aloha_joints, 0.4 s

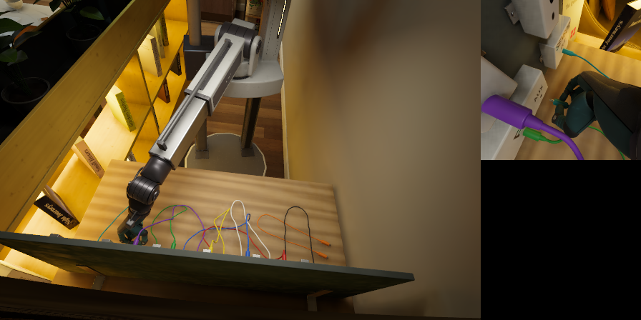R joints 29 79 222 -10 -54 90, 747 -392 50, 52 26 -81, -18 -90 -40, 0, tips 18 36 105, 20 57 104, 7 33 70, -7 28 64, -17 31 57. Torso joints 705. Base. Camera 1011 -161 899, -57 15 -81, 12 99 9
[0.515, 1.380, 0.222, -0.168, -0.935, 1.567, 0.00, 0.018, 0.036, 0.105, 0.020, 0.057, 0.104, 0.007, 0.033, 0.070, -0.007, 0.028, 0.064, -0.017, 0.031, 0.057, 0.705, 0.000, 0.000, 0.000]

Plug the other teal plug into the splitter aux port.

[0.511, 1.381, 0.229, -0.168, -0.932, 1.582, 0.00, 0.019, 0.045, 0.099, 0.021, 0.047, 0.098, 0.007, 0.033, 0.069, -0.008, 0.029, 0.063, -0.016, 0.031, 0.057, 0.705, 0.000, 0.000, 0.000]
